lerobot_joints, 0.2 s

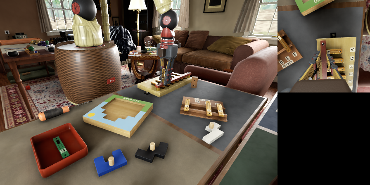R joints -13 14 44 98 -1 24 114, 492 110 69, 0 -1 -100, -99 17 0, 19. Torso joints 252. Camera 850 -544 348, -57 70 -43, 78 63 -1
{"j1.pos": -13.5, "j2.pos": 14.3, "j3.pos": 43.5, "j4.pos": 98.2, "j5.pos": -0.5, "j6.pos": 23.9, "j7.pos": 113.8, "grip.pos": 14, "t1.pos": 251.9}

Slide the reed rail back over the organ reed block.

{"j1.pos": -13.2, "j2.pos": 14.3, "j3.pos": 43.6, "j4.pos": 98.2, "j5.pos": 0.5, "j6.pos": 23.7, "j7.pos": 112.6, "grip.pos": 24, "t1.pos": 251.7}
